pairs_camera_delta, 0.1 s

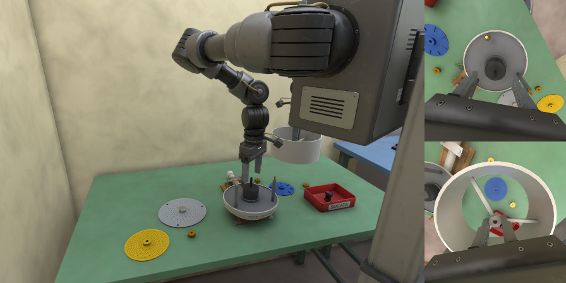R 334 -9 1027, 1 94 35, 50 -31 81, 25. L 141 116 915, 0 94 35, -63 28 -73, 74. Base. Camera 596, 0 -94 -35

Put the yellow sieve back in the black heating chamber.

R: position x=-1 y=+0 z=-1 grip=-25 | L: position x=-14 y=-30 z=-17 rotation rx=+0.0 ry=-5.2 rz=-1.9 grip=-32
